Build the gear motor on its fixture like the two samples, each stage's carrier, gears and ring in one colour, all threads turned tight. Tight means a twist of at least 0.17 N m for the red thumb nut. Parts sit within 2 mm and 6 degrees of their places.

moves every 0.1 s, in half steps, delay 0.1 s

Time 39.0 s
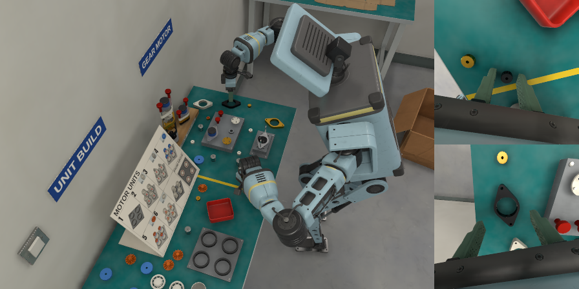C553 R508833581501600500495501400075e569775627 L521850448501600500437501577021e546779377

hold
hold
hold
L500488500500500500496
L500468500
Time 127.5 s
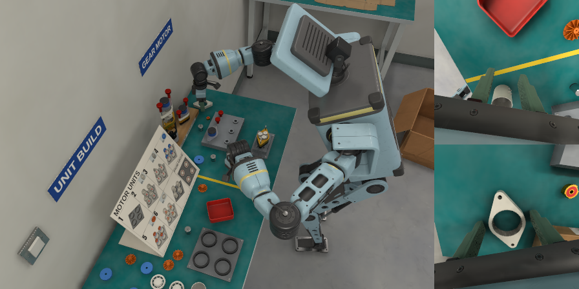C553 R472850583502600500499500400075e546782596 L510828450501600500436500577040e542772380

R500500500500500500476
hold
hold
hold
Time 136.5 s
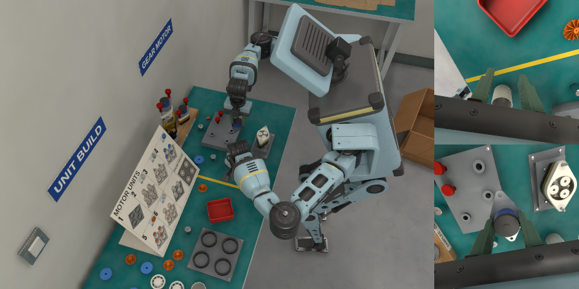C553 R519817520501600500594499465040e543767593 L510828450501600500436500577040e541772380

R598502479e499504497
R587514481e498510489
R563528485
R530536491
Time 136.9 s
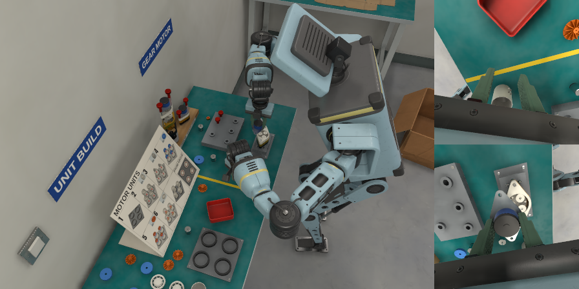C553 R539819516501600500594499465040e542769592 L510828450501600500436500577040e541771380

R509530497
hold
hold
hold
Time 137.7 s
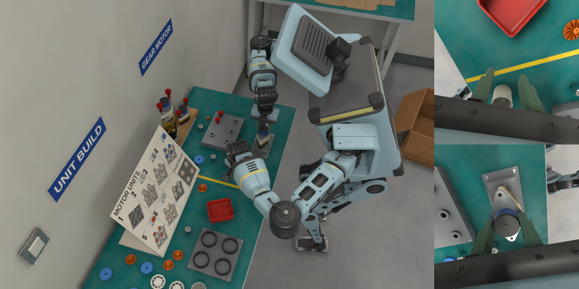C553 R541826515501600500594499465040e542773591 L510828450501600500436501577040e541771380

R500514500
R500514500
R500514500
R500508500
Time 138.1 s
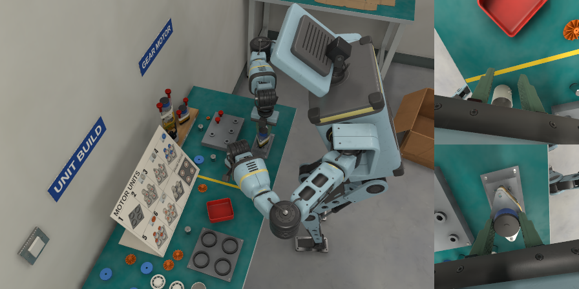C553 R541829515501600500594499465040e543775591 L510828450501600500436501577040e541771380

hold
hold
R500502500500500500510
R500502500500500500509
hold
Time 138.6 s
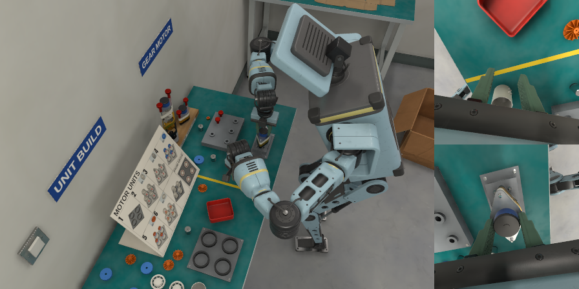C553 R541829515502600500594498465049e543775592 L510828450501600500436501577040e541771380

hold
R500488500
R500468500
R495446504
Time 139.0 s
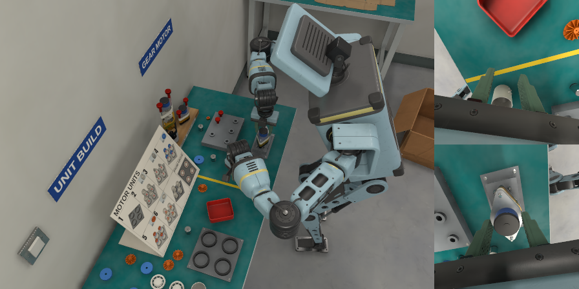C553 R541826515501600500594499465049e542773592 L510828450501600500436501577040e541771380

R487428513500496500500
R467436531500488500497
R440470554500480500500
R422500570500476500500e525494553
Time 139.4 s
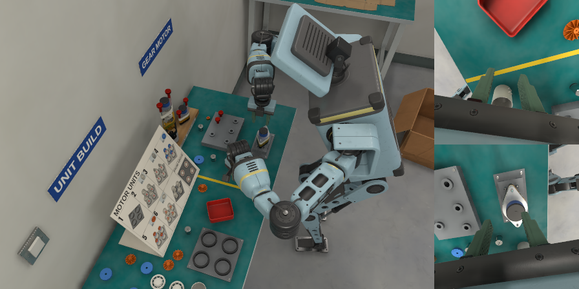C553 R534814521501600500596499473046e544767597 L511828450501600500436500577040e541771380

R418516575502474501500
R418524572502474501500
R419528571500474500500
R422528570500474500496
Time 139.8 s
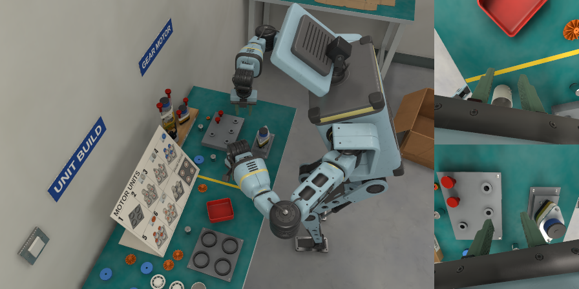C553 R516819538502600500600498493046e549769606 L510828450501600500436500577040e541771380

R422530570500474500500
R424534567500476500500
R430538561501478503500e504508505
R446540548501482503500
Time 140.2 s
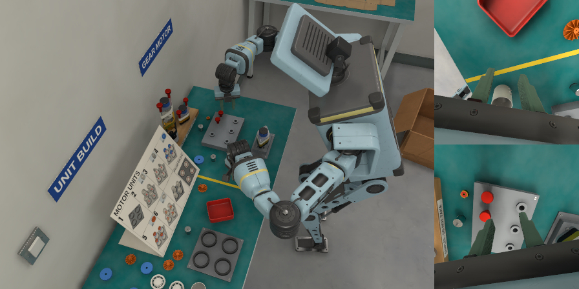C553 R499826553502600500599498511042e551772608 L510828450501600500436501577040e541771380

R467536528500490500500
R485528512500496500500
R496512502
hold
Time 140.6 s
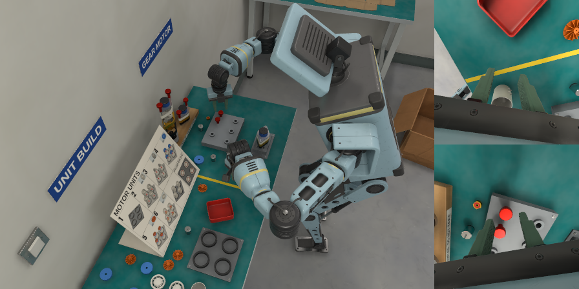C553 R495832557502600500599498516042e551774608 L510828450501600500436501577040e541771380

hold
R500500500
R500502500
R499518502
R499532502
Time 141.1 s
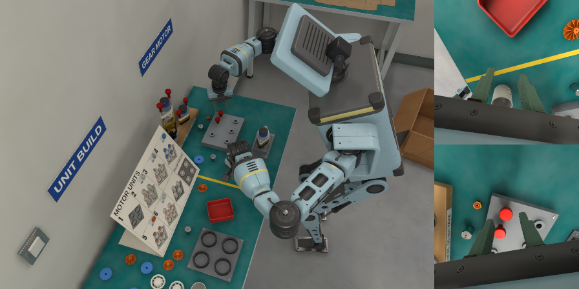C553 R495833557501600500599499515042e551775608 L510828450501600500436500577040e541771380

R497534501
R498528499
R500516500
R500506500
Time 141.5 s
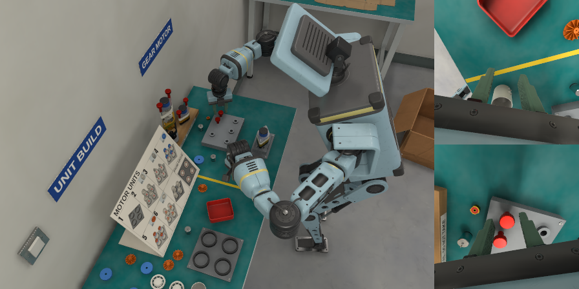C553 R494839557502600500599498515042e551778607 L510828450501600500436501577040e541771380

hold
hold
R500500500500498500479
hold
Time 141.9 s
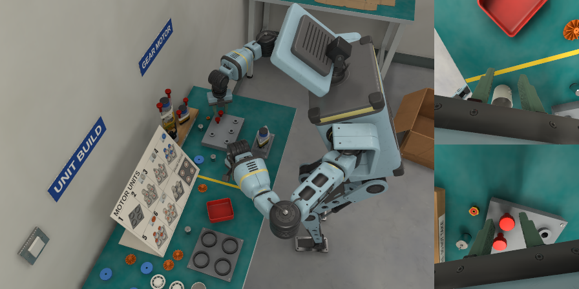C553 R494840557501600500599499516042e551778607 L510828450501600500436501577040e541771380

hold
hold
R500496500
R500478500
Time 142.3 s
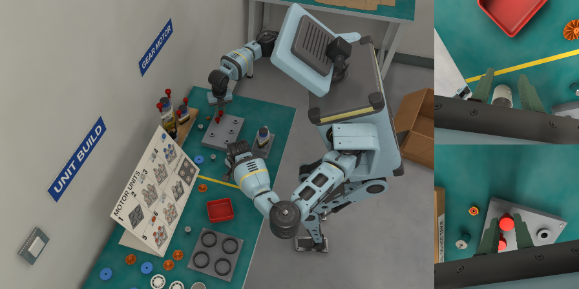C553 R494840557501600500599499516024e551778607 L510828450501600500436501577040e541771380

R501454498500500500496
R504428493500492500500e498458506
R512414486500480500500
R530428467500452500500
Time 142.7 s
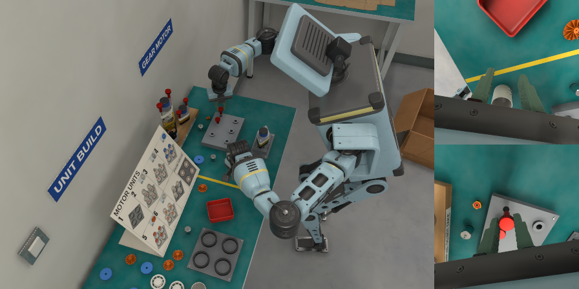C553 R495828556501600500598499521024e551770608 L510828450501600500436501577040e541771380

R545450448500424500500
R550468440501412498500
R550476440501412498500
R550482440498412499500e490488483
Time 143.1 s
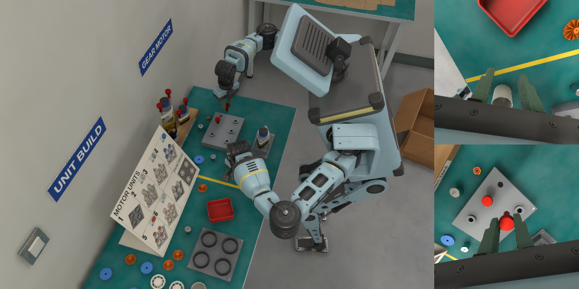C553 R504817545501600501572499570024e549767606 L510828450501600500436501577040e541771380

R550484440498412499500e489488481
R552486441498412499500e486492474
R553488439498410499500e484494470
R550490440500410500500
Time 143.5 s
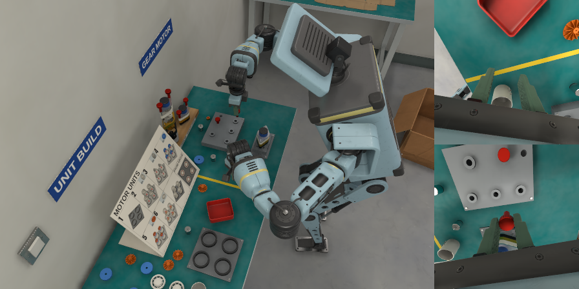C553 R516814531501600500511500599024e546765600 L510828450501600500436500577040e541771380

R549488441500414500500
R549488441498414499500
R548492443498416499500
R547496445498420499500e485494458
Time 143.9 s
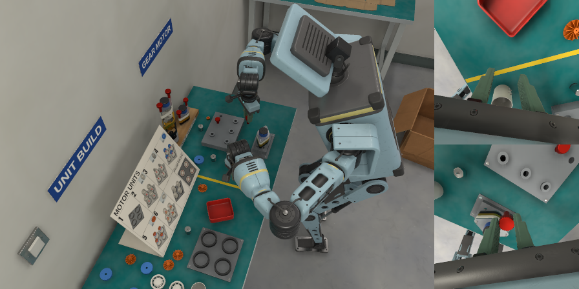C553 R527811518501600500447500585024e542765591 L510828450501600500436501577040e541771380

R545500448500422500500
R540510452500428500500
R535524459498438499500
R520534477498466499500
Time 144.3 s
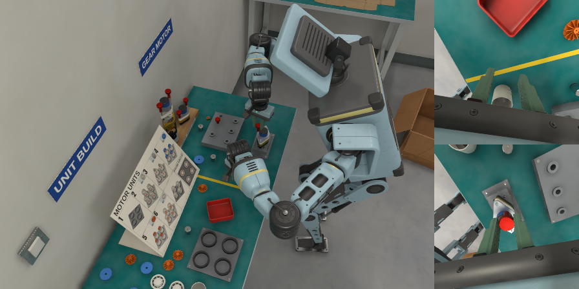C553 R536813507501600500409501543024e539766582 L510828450501600500436501577040e541771380

R507536493500490500500
R500524500
hold
hold
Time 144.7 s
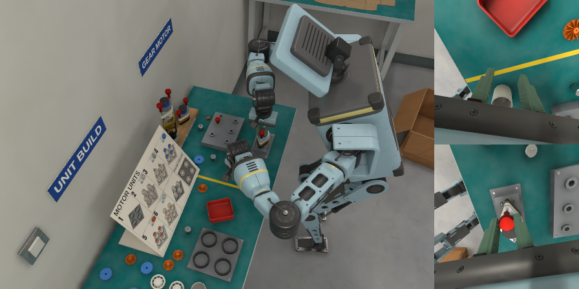C553 R538819505501600500406501533024e539769582 L510828450501600500436501577040e541771380

R500500500500500500500
hold
R498510499
R497518498
R497520498
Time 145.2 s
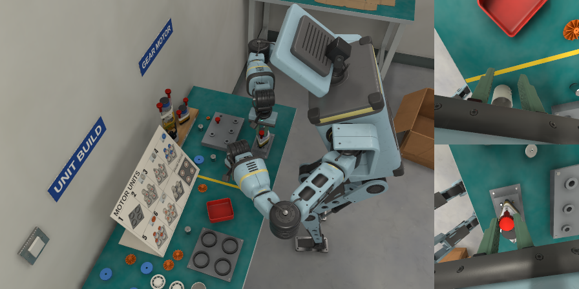C553 R538820505501600500406501533024e539770581 L510828450501600500436501577040e541771380

R498516499500508500500
R500510500500548500500
R500504500500590500500e502502501
R500504500500610500500
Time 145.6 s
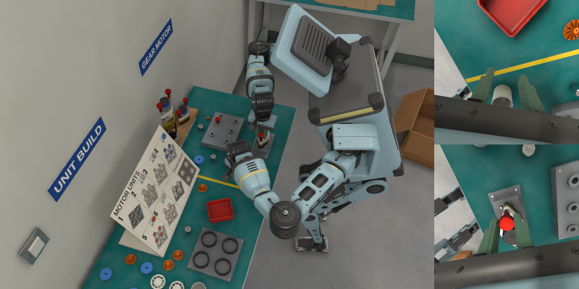C553 R537822505501600500417501555024e539771581 L511828450501600500436501577040e541771380

R502504501500614500500
R502504501500612500500
R503504499501612498500e499504497
R501504498501614498500
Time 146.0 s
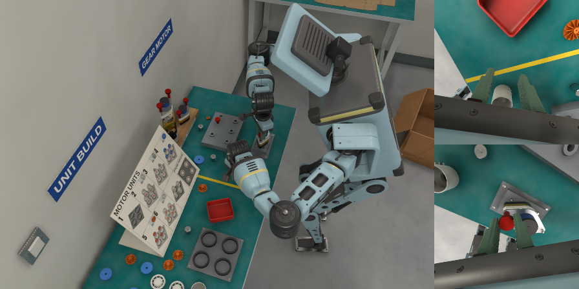C553 R537822505501600500486500599024e539773581 L510828450501600500436501577040e541771380

R501504498500612500500
R501504498500614500500
R501504498500612500500e500504500
R501504498500612500500
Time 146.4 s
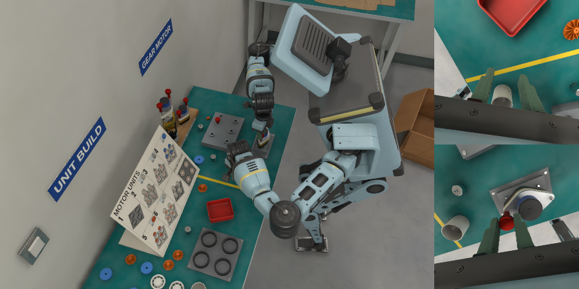C553 R537822505501600500566499576024e539774581 L510828450501600500436501577040e541771380

R501504498501614498500
R501504498501614498500
R499504497500612500500
R499504497500612500500e500506500
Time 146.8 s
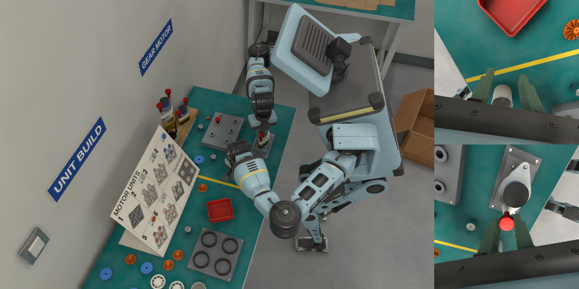C553 R537822505501600501600499500024e540776581 L510828450501600500436501577040e541771380

R499504497500614500500
R499504497499612502500
R499504497499612502500
R498502499500614500500
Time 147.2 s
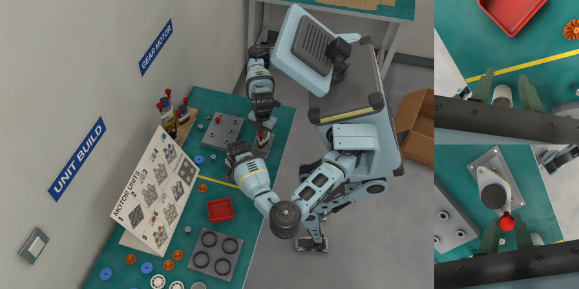C553 R538822505501600500566500425024e540778581 L511828450501600500436501577040e541771380

R498502499500612500500e501508498
R498502499500614500500
R498502499500614500500
R498502499502616501500
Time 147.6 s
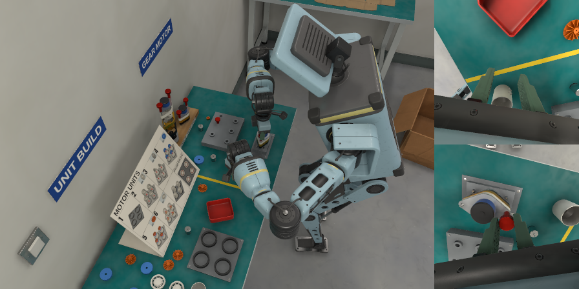C553 R538823505502600500487500401024e540780580 L511828450501600500436500577040e541771380

R498502499502620501500e502510497
R497502501502612501500
R497502501500570500500
R499502502500524500500
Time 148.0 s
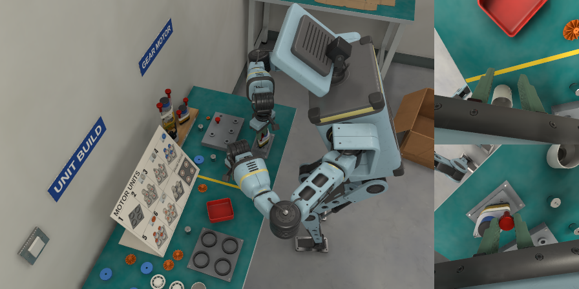C553 R538823505502600500418501442024e540782580 L510828450501600500436500577040e541771380

hold
hold
R499502502500500500510
R499502502500500500508
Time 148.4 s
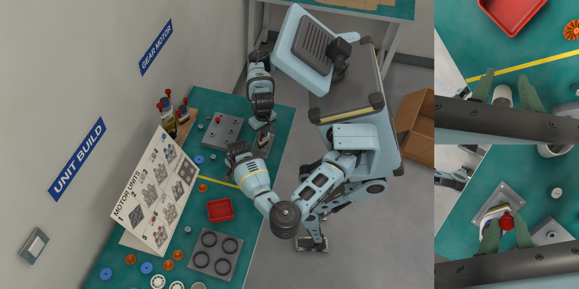C553 R538823505502600500416501446026e541782580 L510828450501600500436500577040e541771380

hold
hold
R501500498502492501500e497486501
R501500498500450500500e493462503
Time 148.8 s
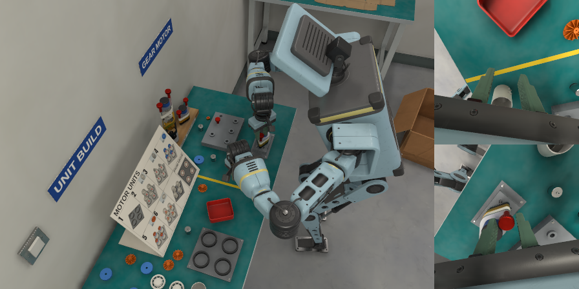C553 R537823505502600500416501446032e540781580 L510828450501600500436501577040e541771380

R500500500500408500500
R499500502500390500500
R500500500498386499500e499488502
R500500500498386499500
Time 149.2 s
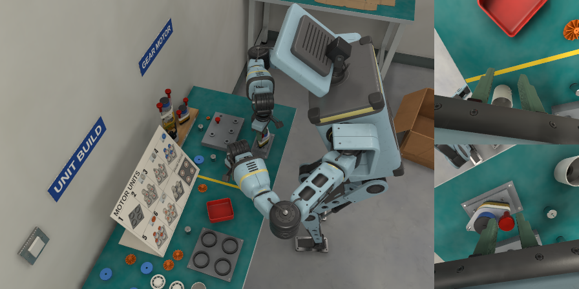C553 R537823505501600500469501405032e540776581 L510828450501600500436501577040e541771380

R500500500500388500500
R500500500500384500500
R500500500500386500500
R500500500500386500500e499488502
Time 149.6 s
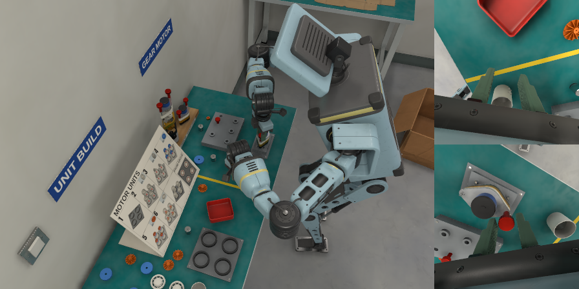C553 R537823505501600500552500415032e539775581 L510828450501600500436501577040e541771380

R500500500498386499500
R500500500498386499500
R500500500500386500500
R500500500500386500500
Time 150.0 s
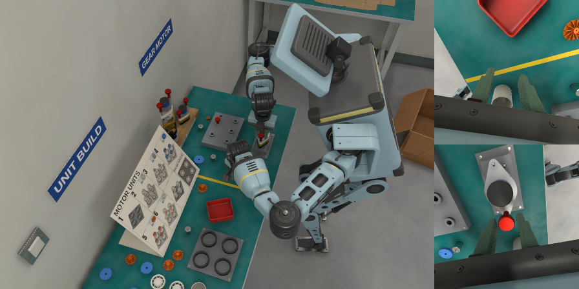C553 R537823505502600500599498484032e539774581 L510828450501600500436501577040e541771380

R500500500500386500500e499488502
R500500500500386500500
R500498500500386500500
R500500500498388499500
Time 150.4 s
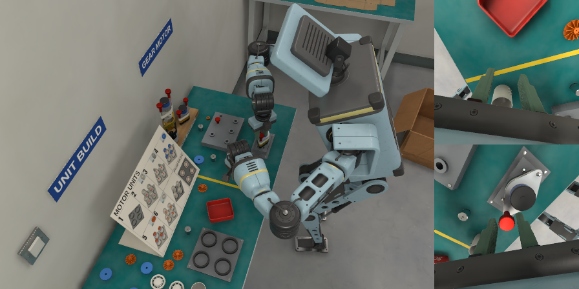C553 R537823505501600501576499565032e539772581 L510828450501600500436501577040e541771380

R500500500498386499500
R500500500500384500500e499492497
R500500500500386500500
R500500500498386499500
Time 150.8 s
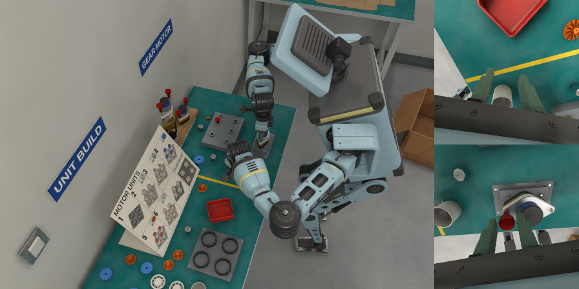C553 R537823505501600501499499600032e539771581 L510828450501600500436500577040e541771380

R500500500498386499500
R500500500499386502500e499492502
R500500500499394502487
R500500500500434500500
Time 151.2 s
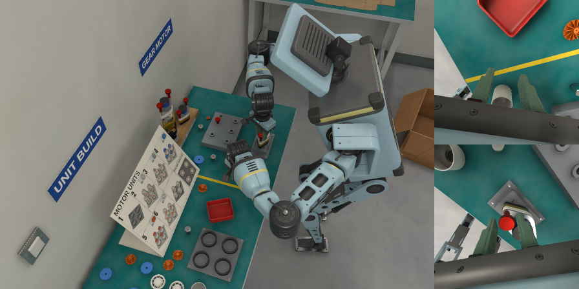C553 R538823505501600500424501565032e539770581 L510828450501600500436501577040e541771380

R498500499500476500500
hold
R500500500500508500500
R500500500500548500500
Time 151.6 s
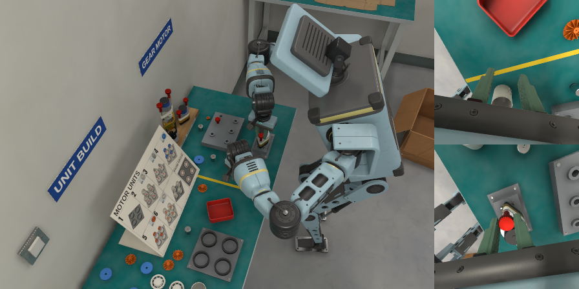C553 R538823505501600500413501549024e539770581 L510828450501600500436500577040e541771380

R500500500500590500500e501500503
R498500499500610500500
R498500499500614500500
R500500500500612500500
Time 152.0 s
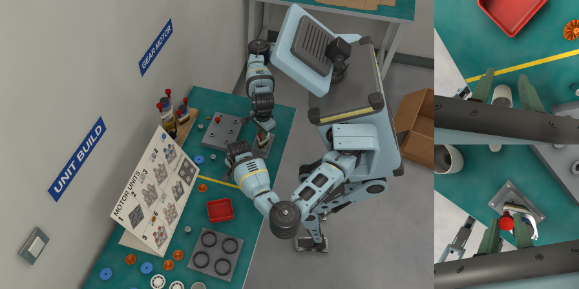C553 R537823505501600500462500593024e539771581 L510828450501600500436500577040e541771380

R500500500500610500500e500500500
R500500500500612500500
R500500500502614501500
R500500500502612501500
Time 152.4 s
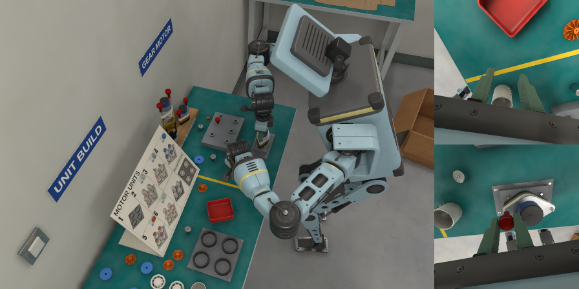C553 R537823505501600500545499589024e539772581 L510828450501600500436501577040e541771380

R500500500500612500500
R500500500500612500500e500500500
R500500500500612500500
R500500500500612500500
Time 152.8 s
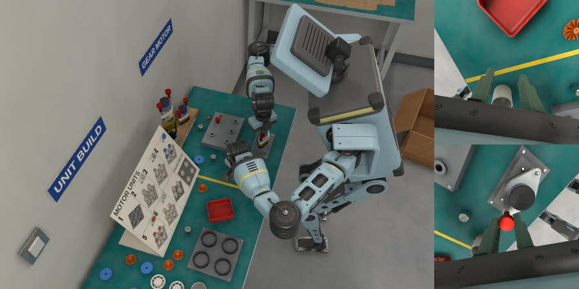C553 R537823505501600500597499525024e539773581 L510828450501600500436501577040e541771380

R500500500500612500500
R500500500500610500500e501504498
R500500500500612500500
R500500500500612500500
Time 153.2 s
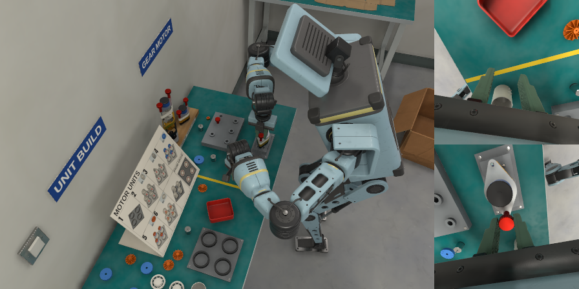C553 R537823505501600500583499444024e539774581 L510828450501600500436500577040e541771380

R500500500500612500500e500504500
R500500500500612500500
R500500500501612498500
R500500500501612498500
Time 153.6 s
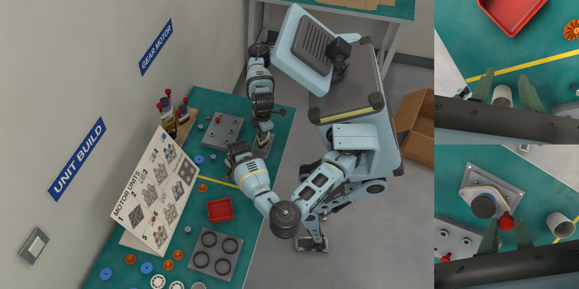C553 R537823505501600500512500401024e540776581 L510828450501600500436501577040e541771380

R500500500502612501500
R500500500502612501500e500502500
R500500500500612500500
R500500500500608500500
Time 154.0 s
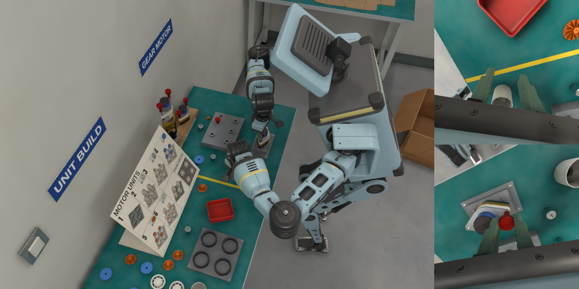C553 R537823505501600500433501426024e540778581 L510828450501600500436501577040e541771380

R500500500500574500500
R500500500500530500500
hold
hold
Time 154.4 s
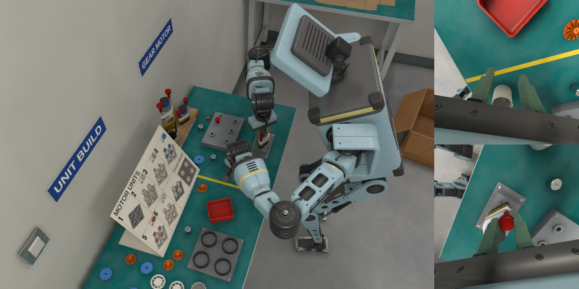C553 R537823505501600500408501461024e540779581 L510828450501600500436501577040e541771380

R500500500500500500510
R500500500500500500508
hold
hold
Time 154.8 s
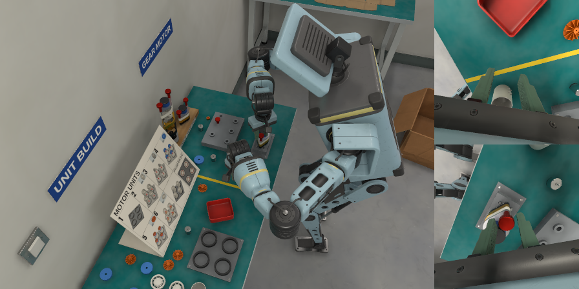C553 R537823505501600500408501462032e540779581 L510828450501600500436501577040e541771380

R500500500500482500500
R500500500500440500500
R500500500500406500500
R500500500500392500500e497484501
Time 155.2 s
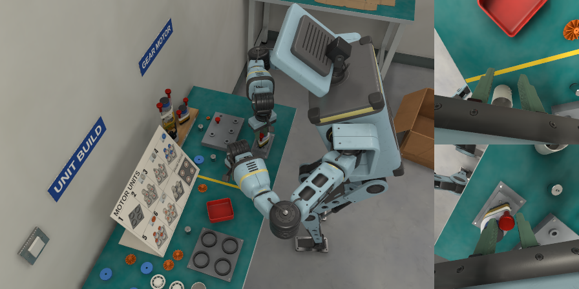C553 R537823505501600500423501436032e540778581 L510828450501600500436501577040e541771380

R500500500500392500500
R500500500500392500500
R500500500500390500500
R500498500500392500500
